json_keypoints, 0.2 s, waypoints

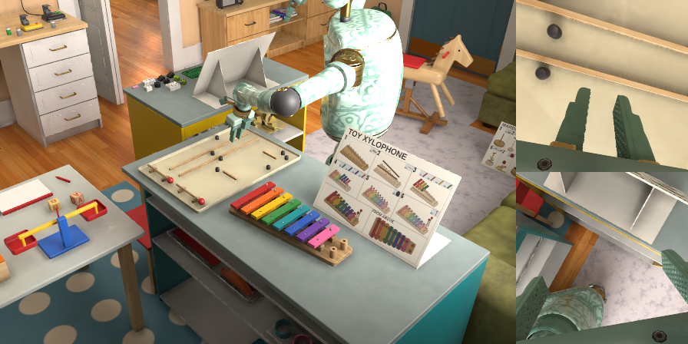R 327 -363 382, 41 -2 -91, -2 -100 1, 110. L 498 233 81, 22 -16 -96, -62 -78 -1, 24. Base. Camera 258 2058 1127, 7 -83 -55, -100 -8 0
{"right": {"points": [277.5, -360.7, 491.3, 328.0, -298.0, 381.0, 325.1, -428.0, 382.5]}, "left": {"points": [471.8, 252.5, 196.5, 484.0, 215.5, 80.8, 511.4, 250.0, 81.1]}, "base": [0.0, 0.0, 0.000]}

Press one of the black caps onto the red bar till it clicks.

{"right": {"points": [277.4, -362.8, 491.9, 327.2, -298.7, 382.2, 325.7, -428.7, 382.6]}, "left": {"points": [484.9, 154.2, 192.5, 496.5, 117.2, 76.8, 524.2, 151.4, 77.0]}, "base": [-0.3, 0.2, 0.000]}
